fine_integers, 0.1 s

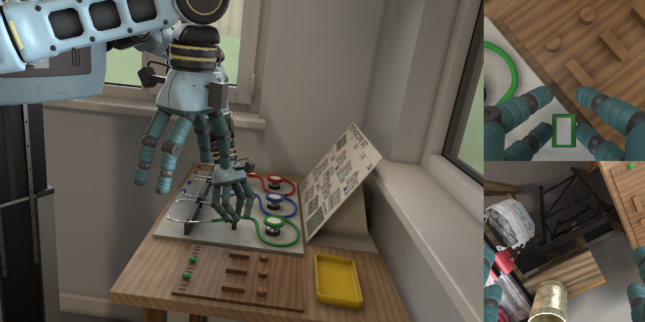R 535 -68 334, 0 0 -100, 0 100 0, 112, tips 19 -66 131, 19 66 131, -19 66 131, -19 -66 131. L 399 298 84, 39 -10 -91, -23 -97 1, 17, tips 19 17 131, 19 -17 131, -19 -18 131, -19 17 131. Base. Camera 868 -474 522, -49 81 -31, 83 54 9
53511,-6839,33403,0,-31393,27,11170,1858,-6585,13116,1857,6569,13122,-1857,6569,13122,-1857,-6569,13122,39860,29803,8373,30001,-3448,6351,1744,1859,1684,13085,1857,-1680,13103,-1857,-1763,13117,-1857,1708,13108,0,0,0

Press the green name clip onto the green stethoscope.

53512,-6869,33404,1,-31407,24,11170,1858,-6583,13117,1857,6567,13123,-1857,6567,13123,-1857,-6566,13123,39475,32608,8492,30707,-189,6487,1771,1859,1596,13055,1857,-1711,13113,-1857,-1345,12950,-1857,1271,12964,-4,7,3
